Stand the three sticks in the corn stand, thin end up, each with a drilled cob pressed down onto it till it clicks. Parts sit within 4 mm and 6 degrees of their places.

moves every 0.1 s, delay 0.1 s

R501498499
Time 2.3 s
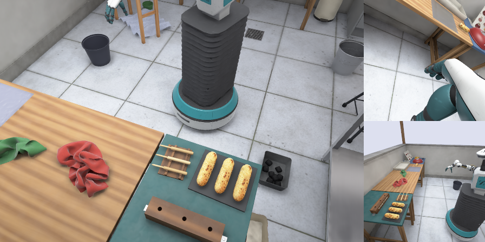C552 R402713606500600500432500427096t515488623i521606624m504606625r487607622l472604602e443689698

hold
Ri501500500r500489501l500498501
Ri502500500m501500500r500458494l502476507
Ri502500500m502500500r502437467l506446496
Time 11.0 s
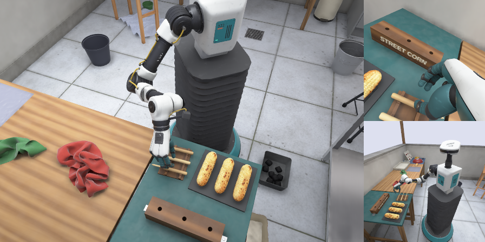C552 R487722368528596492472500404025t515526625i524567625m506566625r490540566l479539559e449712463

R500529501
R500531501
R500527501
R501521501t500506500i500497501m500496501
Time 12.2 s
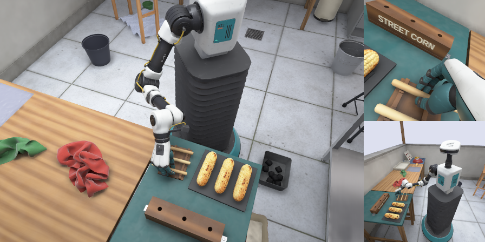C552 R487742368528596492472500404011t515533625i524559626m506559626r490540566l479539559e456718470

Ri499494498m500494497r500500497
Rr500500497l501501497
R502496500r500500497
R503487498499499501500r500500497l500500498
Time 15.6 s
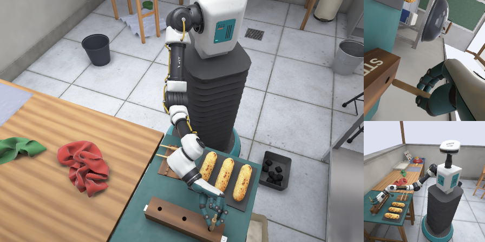C552 R522715309502533405600500502009t515535624i524559626m507559625r490542556l478542551e491708431

hold
hold
R500499501
R499501501
R499503502
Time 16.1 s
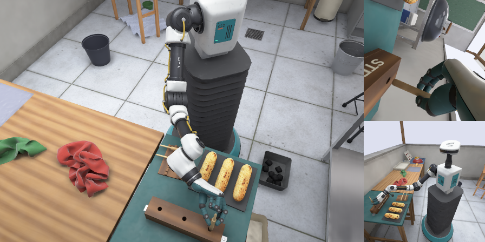C552 R522716309502533405600500502009t515535624i524559626m507559625r490542556l478542551e491708432

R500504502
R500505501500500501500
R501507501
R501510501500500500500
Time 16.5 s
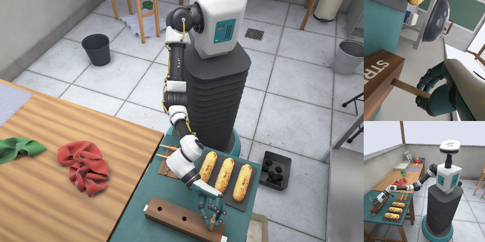C552 R521719309501533406600501502009t515535624i524559626m507559625r490542556l478542551e491708432

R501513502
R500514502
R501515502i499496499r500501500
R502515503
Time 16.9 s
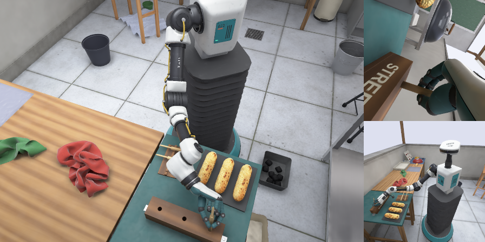C552 R521725308501533405600500501001t515539623i523558625m506553623r490542556l478542551e491708432

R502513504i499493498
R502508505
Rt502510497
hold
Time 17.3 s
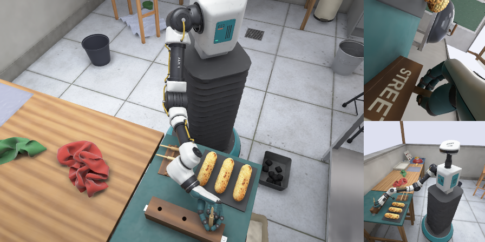C552 R521729308501532405600500501004t515537623i523559626m506554623r490543556l478542551e491708432

R501499504
Rt502508497i499495498
Rt501503499i500498499
Rt500499500i500501500m500501500
Rt500497500i500503500m500504500
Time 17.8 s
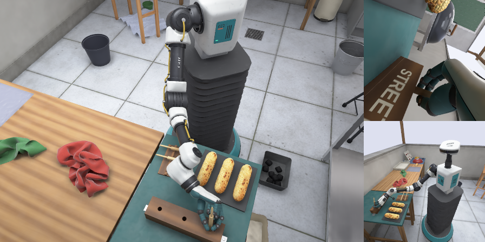C552 R521729308501533405600500502006t514536624i524559626m506554623r490543556l478542551e491708432

R501498503t500495500i500505500m500506500
Rt501491500i500509500m500511501r500498503l501498503
Rt501492500i500506499m500510501r500497504l501497505
Rt501496500m500506501r500498507l501498506
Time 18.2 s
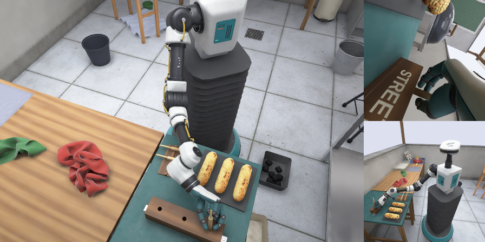C552 R521729309502533406600500502024t515527624i524567626m506565624r490541559l478540553e491709433

Ri500499500m500502501
Rr500500504l500500504
R501496503i500499500l500500502
R500489510r500500502l500500502
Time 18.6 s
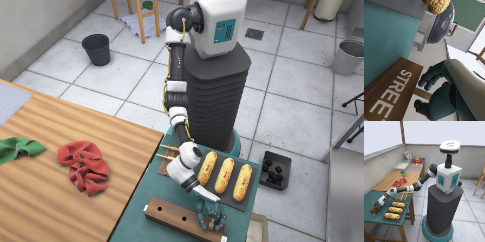C552 R521729309502533406600500502025t515527624i524566625m506567625r490540564l478539559e491709433

R498484519501501500500
R494480531503505496500
R490480540507510491500
R487483544510515486500
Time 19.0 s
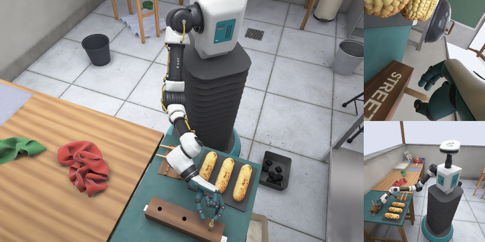C552 R519723320497538408600495495025t515527624i524566625m506567625r490540566l478539559e487716443

R485486542512518483500
R485491540513519481500
R485493539514520480500
R485496537515521480500
